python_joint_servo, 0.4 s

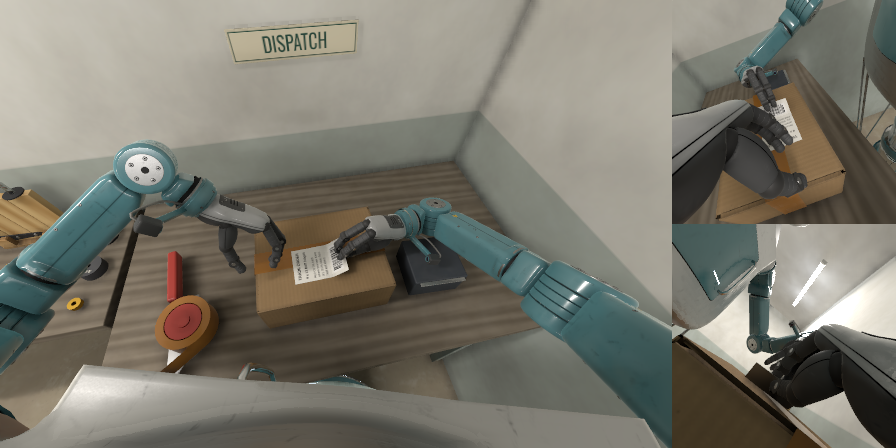R joints 48 18 -66 54 -30 84 69, 379 13 136, -36 79 -49, -21 45 87, 0, tips 16 42 123, 22 52 124, 5 52 125. L joints 28 45 -26 120 86 -88 -10, 324 167 177, -39 -9 -92, -39 92 8, 40, tips 15 -19 124, 24 -74 125, 6 -74 125. Torso joints 378. Base. Head 5 54. Camera 118 6 604, 58 5 -81, 8 -100 0
right.servo_j([0.845, 0.306, -1.158, 0.939, -0.515, 1.464, 1.203])
right.gripper.move(0.000)
right.move_thumb(0.016, 0.042, 0.123)
right.move_index(0.022, 0.052, 0.124)
right.move_middle(0.005, 0.052, 0.125)
left.servo_j([0.489, 0.786, -0.450, 2.091, 1.503, -1.539, -0.174])
left.gripper.move(0.040)
left.move_thumb(0.015, -0.019, 0.124)
left.move_index(0.024, -0.074, 0.125)
left.move_middle(0.006, -0.074, 0.125)
torso.move(0.378)
base.move(0.000, 0.000, 0.000)
head.move(0.082, 0.950)

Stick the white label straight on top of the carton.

right.servo_j([0.846, 0.306, -1.158, 0.938, -0.515, 1.466, 1.203])
right.move_thumb(0.017, 0.058, 0.116)
right.move_index(0.020, 0.041, 0.120)
right.move_middle(0.005, 0.045, 0.121)
left.servo_j([0.502, 0.758, -0.477, 2.082, 1.475, -1.535, -0.161])
left.gripper.move(0.041)
